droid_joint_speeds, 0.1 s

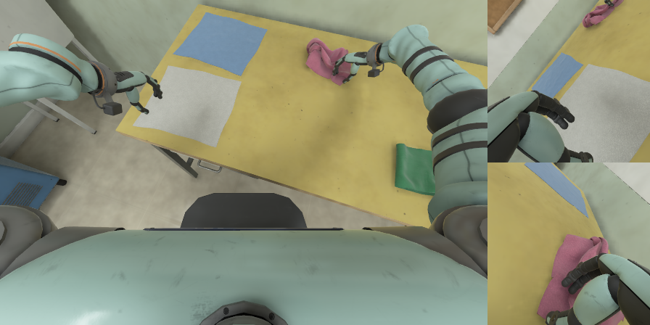R joints 64 52 -54 39 126 -59 -38, 655 -384 822, 1 2 -100, 80 60 2, 36, tips 13 15 105, 18 64 106, 3 63 105. L joints 65 95 -64 135 79 -54 59, 427 253 952, 0 0 -100, -91 42 0, 44, tips 13 -11 104, 18 -67 105, 4 -67 105. Torso joints 229. Base. Head 0 63. Camera 126 0 1324, 32 0 -95, 0 -100 0

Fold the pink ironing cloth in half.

[0.02, -0.09, 0.08, -0.19, 0.08, -0.10, -0.18, 0.55, 0.000, 0.000, 0.000, 0.000, 0.000, 0.000, 0.000, 0.000, 0.000, 0.00, 0.00, 0.00, 0.00, 0.00, -0.01, 0.00, 0.46, 0.000, 0.000, 0.000, 0.000, 0.000, 0.000, 0.000, 0.000, 0.000, 0.000, 0.000, 0.000, 0.00, 0.00, 0.00]
